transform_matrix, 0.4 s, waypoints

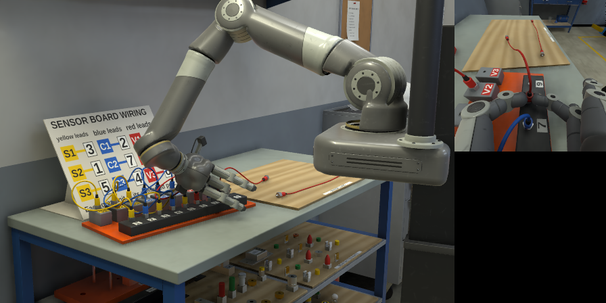R 495 -106 63, -33 -77 -54, -92 39 0, 6, tips 0 -17 158, 30 107 171, 0 12 160, -30 95 176. Base. Camera -159 1385 506, 38 -90 -20, -92 -39 1
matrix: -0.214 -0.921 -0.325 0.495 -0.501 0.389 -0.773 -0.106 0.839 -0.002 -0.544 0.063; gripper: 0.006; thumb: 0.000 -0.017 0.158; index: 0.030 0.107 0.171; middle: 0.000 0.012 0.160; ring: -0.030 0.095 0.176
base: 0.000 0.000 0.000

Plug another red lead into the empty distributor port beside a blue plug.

matrix: -0.212 -0.922 -0.325 0.495 -0.501 0.388 -0.774 -0.107 0.839 -0.002 -0.544 0.060; gripper: 0.000; thumb: 0.000 -0.008 0.153; middle: 0.000 -0.004 0.151; ring: -0.030 0.094 0.176
